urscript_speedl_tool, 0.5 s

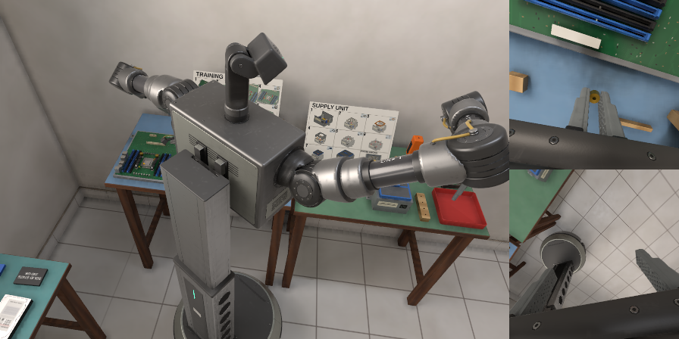R 577 808 724, 0 100 0, 74 0 -67, 110. L -271 1242 1227, -1 100 0, 6 0 100, 14. Base. Camera 2129, 3 73 69, 100 -4 0

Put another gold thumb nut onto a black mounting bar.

speedl(in_tool([0.000, 0.000, 0.000, 0.00, 0.00, 0.00]), a=5) # right
rq_move(0) # right
speedl(in_tool([0.129, -0.050, -0.061, 0.01, 0.00, -1.57]), a=5) # left
rq_move(255) # left
set_base([0.000, 0.000, 0.000])
